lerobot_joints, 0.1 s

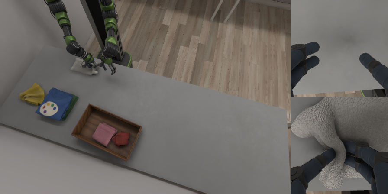R joints -40 6 78 36 -62 116, 393 117 803, 1 0 -100, 6 -100 0, 9, tips 0 -14 146, 12 13 147, -12 11 147. L joints 25 -4 107 36 -112 56, 441 310 905, 26 4 -96, -24 -96 -11, 60, tips 0 39 146, 12 -38 147, -12 -38 147. Torso joints 727. Base. Camera 894 734 1835, -33 -9 -94, -28 96 1
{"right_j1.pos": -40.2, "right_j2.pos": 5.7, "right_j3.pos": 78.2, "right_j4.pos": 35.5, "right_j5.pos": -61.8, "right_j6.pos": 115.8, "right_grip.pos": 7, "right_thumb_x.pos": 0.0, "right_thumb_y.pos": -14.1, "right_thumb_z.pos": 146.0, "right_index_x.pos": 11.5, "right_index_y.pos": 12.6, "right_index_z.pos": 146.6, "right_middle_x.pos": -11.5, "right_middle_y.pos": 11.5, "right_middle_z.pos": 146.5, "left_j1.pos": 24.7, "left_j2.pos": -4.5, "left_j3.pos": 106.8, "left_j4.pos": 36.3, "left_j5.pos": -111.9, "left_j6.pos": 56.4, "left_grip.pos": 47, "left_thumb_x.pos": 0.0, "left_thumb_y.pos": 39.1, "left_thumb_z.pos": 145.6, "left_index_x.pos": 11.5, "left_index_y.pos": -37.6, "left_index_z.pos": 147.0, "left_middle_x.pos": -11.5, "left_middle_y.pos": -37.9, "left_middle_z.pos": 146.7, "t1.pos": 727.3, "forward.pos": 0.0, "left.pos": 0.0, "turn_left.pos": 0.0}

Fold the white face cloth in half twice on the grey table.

{"right_j1.pos": -39.8, "right_j2.pos": 5.6, "right_j3.pos": 78.0, "right_j4.pos": 35.5, "right_j5.pos": -61.8, "right_j6.pos": 115.4, "right_grip.pos": 0, "right_thumb_x.pos": 0.0, "right_thumb_y.pos": -13.7, "right_thumb_z.pos": 145.8, "right_index_x.pos": 11.5, "right_index_y.pos": 8.2, "right_index_z.pos": 146.4, "right_middle_x.pos": -11.5, "right_middle_y.pos": 6.4, "right_middle_z.pos": 146.5, "left_j1.pos": 24.6, "left_j2.pos": -4.5, "left_j3.pos": 106.8, "left_j4.pos": 36.3, "left_j5.pos": -111.9, "left_j6.pos": 56.5, "left_grip.pos": 48, "left_thumb_x.pos": 0.0, "left_thumb_y.pos": 39.3, "left_thumb_z.pos": 145.6, "left_index_x.pos": 11.5, "left_index_y.pos": -38.0, "left_index_z.pos": 147.0, "left_middle_x.pos": -11.5, "left_middle_y.pos": -38.2, "left_middle_z.pos": 146.7, "t1.pos": 727.1, "forward.pos": -0.2, "left.pos": 0.0, "turn_left.pos": 0.0}
